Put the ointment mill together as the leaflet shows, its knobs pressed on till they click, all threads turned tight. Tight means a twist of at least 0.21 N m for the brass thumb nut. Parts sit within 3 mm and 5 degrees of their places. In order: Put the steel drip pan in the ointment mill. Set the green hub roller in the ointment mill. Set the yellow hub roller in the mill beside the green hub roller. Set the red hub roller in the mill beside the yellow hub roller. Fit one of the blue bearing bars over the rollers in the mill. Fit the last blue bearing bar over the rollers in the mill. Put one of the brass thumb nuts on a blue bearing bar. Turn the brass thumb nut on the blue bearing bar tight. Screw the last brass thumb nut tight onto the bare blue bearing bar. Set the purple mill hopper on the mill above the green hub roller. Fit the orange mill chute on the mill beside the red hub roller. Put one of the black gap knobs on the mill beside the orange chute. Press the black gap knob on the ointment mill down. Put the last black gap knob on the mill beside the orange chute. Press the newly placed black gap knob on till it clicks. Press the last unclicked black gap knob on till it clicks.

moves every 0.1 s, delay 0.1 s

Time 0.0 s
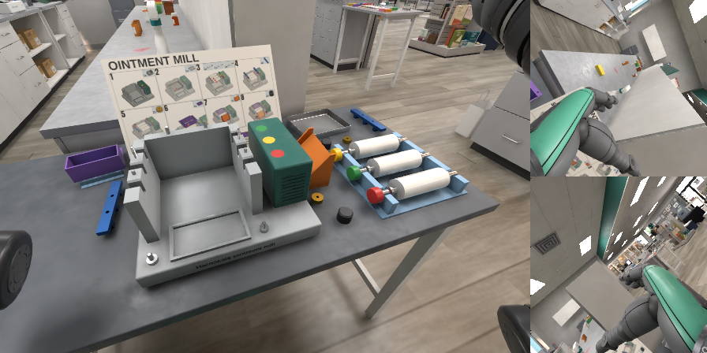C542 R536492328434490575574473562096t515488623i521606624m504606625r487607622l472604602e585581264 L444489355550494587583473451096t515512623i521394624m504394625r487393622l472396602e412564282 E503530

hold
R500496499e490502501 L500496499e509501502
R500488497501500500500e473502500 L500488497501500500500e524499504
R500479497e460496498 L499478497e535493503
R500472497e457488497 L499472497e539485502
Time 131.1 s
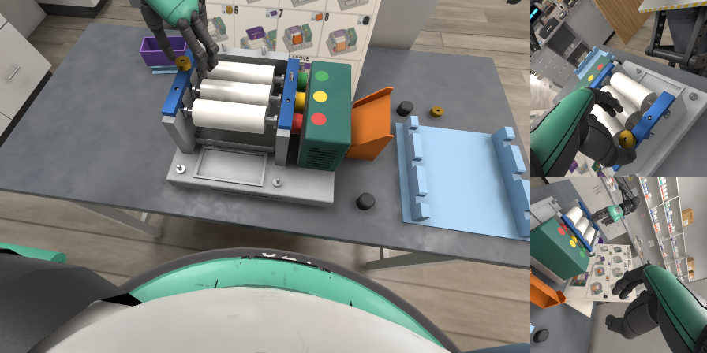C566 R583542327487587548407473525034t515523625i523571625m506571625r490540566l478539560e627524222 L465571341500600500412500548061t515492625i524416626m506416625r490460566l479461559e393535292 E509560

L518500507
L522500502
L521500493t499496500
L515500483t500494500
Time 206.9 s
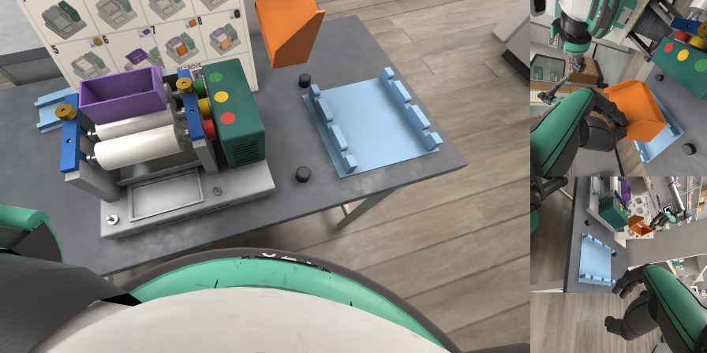C566 R630542284511590543405497532038t515521624i524573625m506573625r490540566l479539560e620545198 L504543360549586511478500598000t515458623i524447626m506445625r490457555l478458551e434514312 E509560

hold
Lt510455468i493528484m498525483 B500500501
B497497508
B491492522
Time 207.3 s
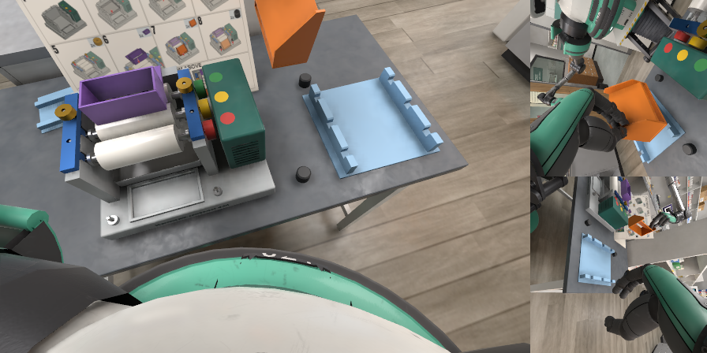C566 R630542284511590543405497532038t515521624i524573625m506573625r490540566l479539560e620545198 L504543360549586511479500598000t515458623i523447626m506445625r490457555l478458551e434514312 E509560

B484486539
B479481554
B475477564
B473474571
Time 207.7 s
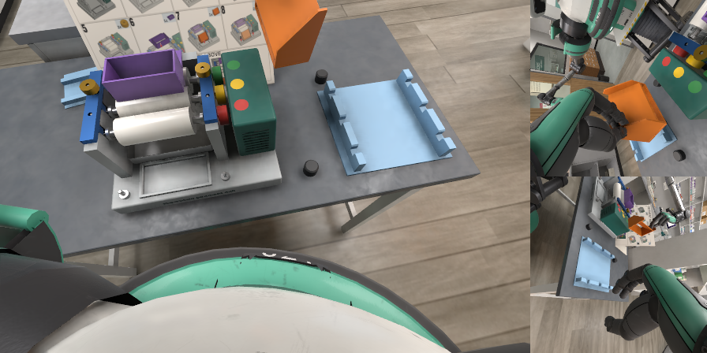C566 R630542284511590543405497532038t515521624i524573625m506573625r490540566l479539560e620545198 L504543360549586511479500598000t515458623i523447626m506445625r490457555l478458551e434514312 E509560

B472473574
B472474574
B474476569
B477479559
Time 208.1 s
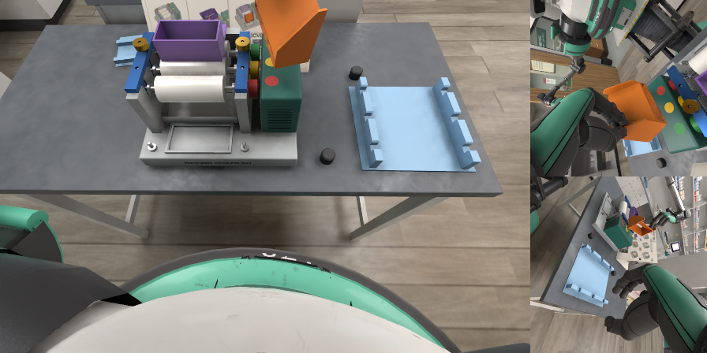C566 R630542284511590543405497532038t515521624i524573625m506573625r490540566l479539560e619545197 L504543360549586511479500598000t515458623i523447626m506445625r490457555l478458551e435514315 E509560

B482484546
B488490531
B495495515
hold
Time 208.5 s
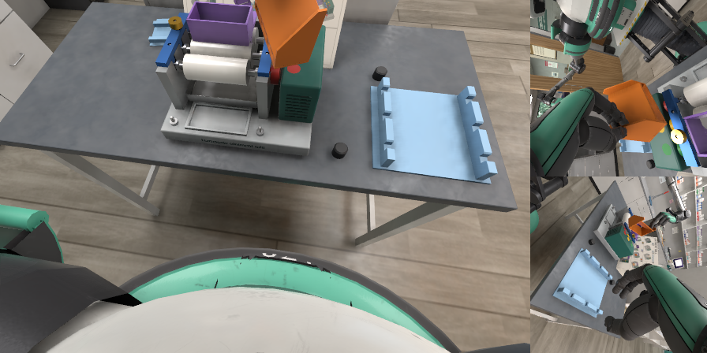C566 R630542284511590543405497532038t515521624i524573625m506573625r490540566l479539560e620545199 L504543360549586511479500598000t515458623i523447626m506445625r490457555l478458551e434514313 E509560

hold
Li493529483m498526482
hold
hold
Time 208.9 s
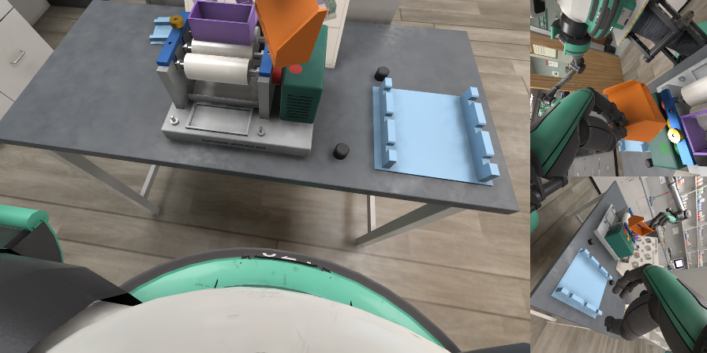C566 R630542284511590543405497532038t515521624i524573625m506573625r490540566l479539560e620545198 L504543360549586511479500598000t515458623i523447626m506445625r490457555l478458551e434514312 E509560

L487499492499492499500
L473500484497483497500
L460501477496476496500
L456501473496473495500e422509462
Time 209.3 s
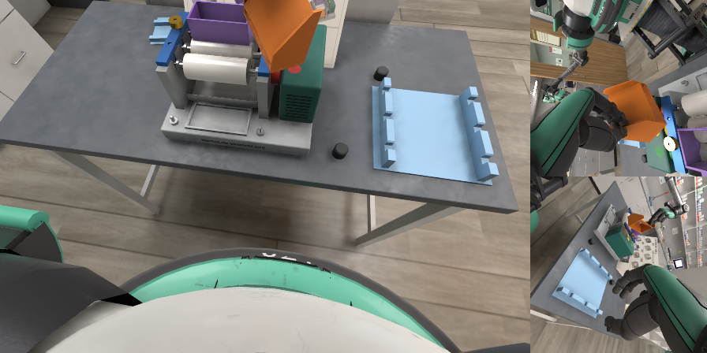C566 R630542284511590543405497532038t515521624i524573625m506573625r490540566l479539560e620545198 L495544355549585518460503592000t515458623i524447626m506445625r490457555l478458551e414516306 E509560

L456504471496472494500e426509452
L458507471495472494500e434511445
L458511472495472495500e443513440
L458517473495472495500e452513437
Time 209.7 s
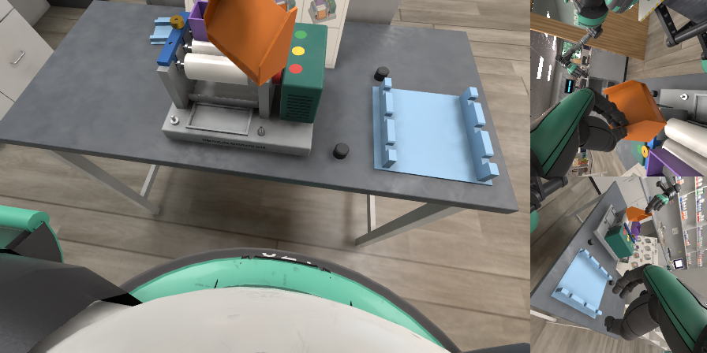C566 R630542284511590543405497532038t515521624i524573625m506573625r490540566l479539560e620545198 L477547345545583533428512569000t515458623i524447626m506445625r490457555l478458551e387520286 E509560

L458520474495472494500
L459523474495472494500
L462532476495474495500
L468538481496478496500
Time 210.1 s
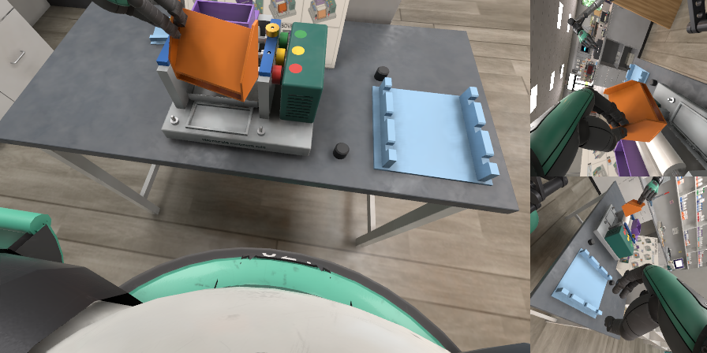C566 R630542284511590543405497532038t515521624i524573625m506573625r490540566l479539560e620545198 L460557335537582544409522535000t515458623i524447626m506445625r490457555l478458551e374525258 E509560

L481547493497485497500
L494550504498491498500
L502545511t510456469
L504533511
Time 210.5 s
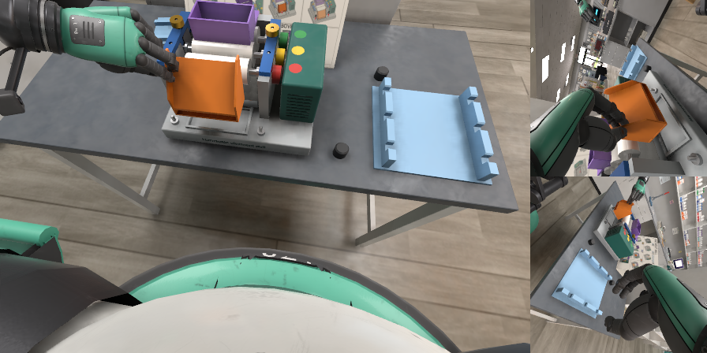C566 R630542284511590543405497532038t515521624i524573625m506573625r490540566l479539560e620545198 L455576335532583547405525520000t515458623i524447626m506445625r490457555l478458551e372527251 E509560

L503517506
L502505501
hold
hold
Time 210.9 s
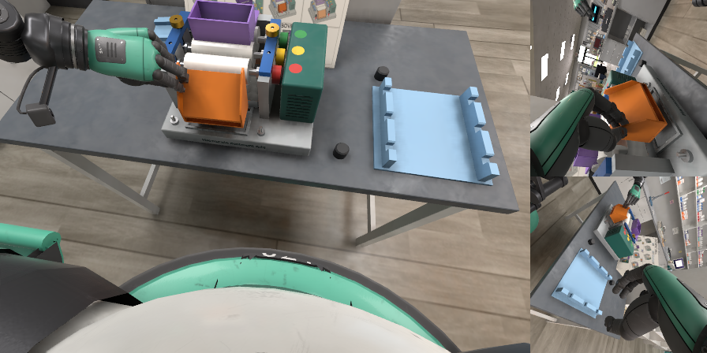C566 R630542284511590543405497532038t515521624i524573625m506573625r490540566l479539560e620545198 L456581337532583547405525521000t515458623i524447626m506445625r490457555l478458551e373527254 E509560

L499503505501500500500
L499508509502501500500
L499512509
L500513506
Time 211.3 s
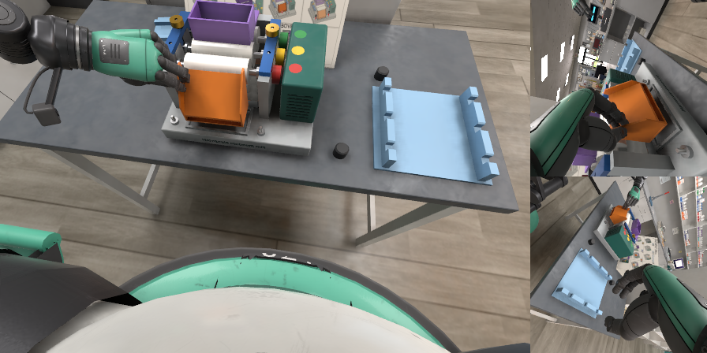C566 R630542284511590543405497532038t515521624i524573625m506573625r490540566l479539560e620545198 L456584339532582548405524522000t515458623i524447626m506445625r490457555l478458551e373528257 E509560

L500508503501500500500
hold
L500502500
L500505500
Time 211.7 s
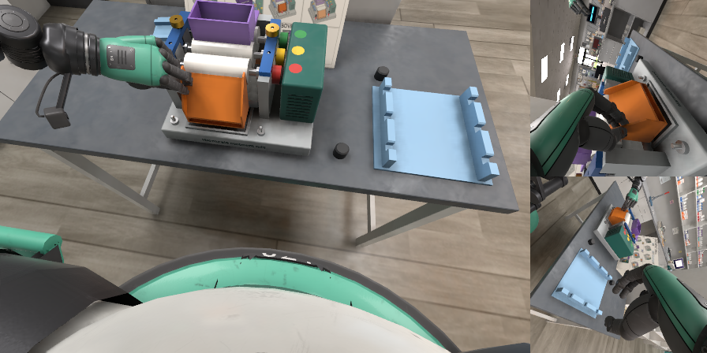C566 R630542284511590543405497532038t515521624i524573625m506573625r490540566l479539560e620545198 L456586340532582548405524522000t515458623i524447626m506446625r490457555l478458551e374528258 E509560

L500507500
L500507500
hold
hold
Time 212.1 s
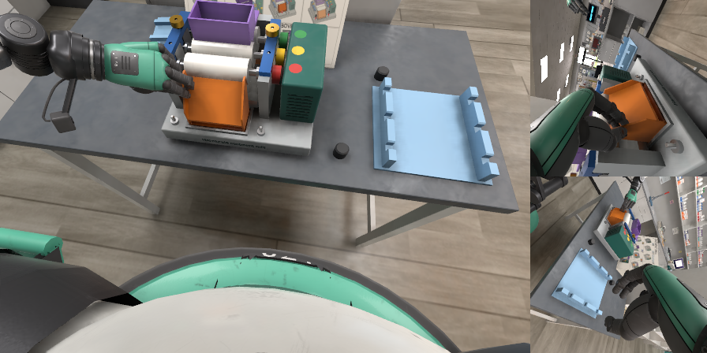C566 R630542284511590543405497532038t515521624i524573625m506573625r490540566l479539560e620545198 L456589340532582548405524522000t515458623i524447626m506445625r490457555l478458551e374528259 E509560

hold
L500500500t505475489i496516493m499515492
Lt500499500i500501500m500501500
Lt500501500i501499500m500499500
L500500500t500501500i501499500m499499500
Lt500501499i500498499m499499499
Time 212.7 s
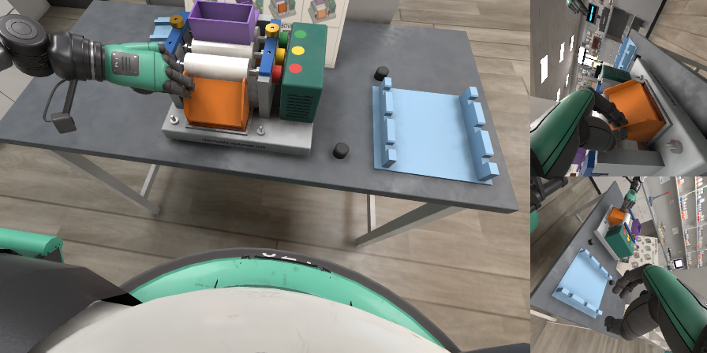C566 R630542284511590543405497532038t515521624i524573625m506573625r490540566l479539560e620545199 L456589340532581548405524522002t515461624i524445626m507443626r490457555l478458551e374528259 E509560

Lt500502499i500498499m499498499
Lm500498499
Li500499500
Lt500503501i500496500m500498500r500501502l500501501
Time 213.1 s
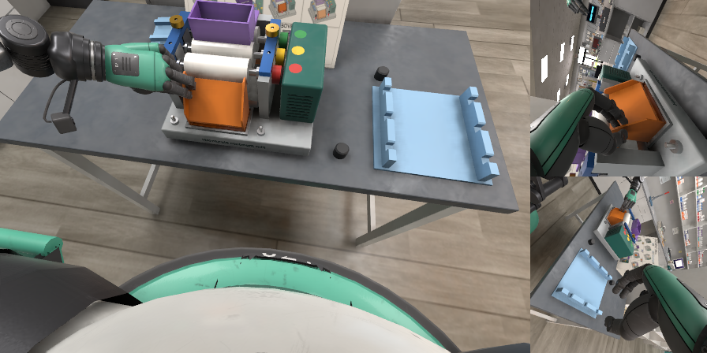C566 R630542284511590543405497532038t515521624i524573625m506573625r490540566l479539560e620545198 L456589340532582548405524522006t515462623i524443625m506441625r490457555l478458551e374528259 E509560

Lt500503501r500502506l501502505
L500499500t500506501i500495500m500496500r500502504l500501504
Lr500503504l500500504
Lr500502504l500501504
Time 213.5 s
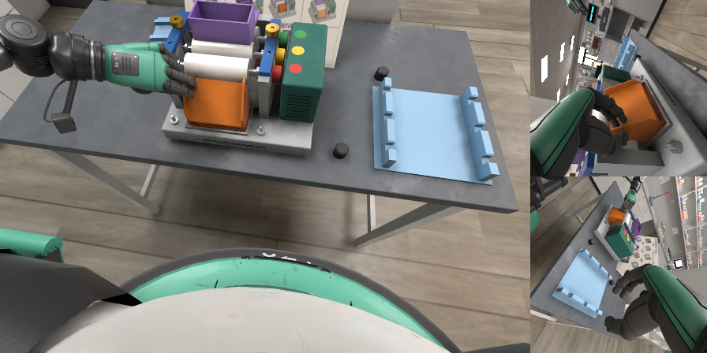C566 R630542284511590543405497532038t515521624i524573625m506573625r490540566l479539560e620545198 L456589340532582548405524522015t515468624i524438625m506438625r490459561l478460555e374528259 E509560

Ll501501504
Lt500503500i500497500m500497500l501501503
Lr500500502
Li500498500m500498500
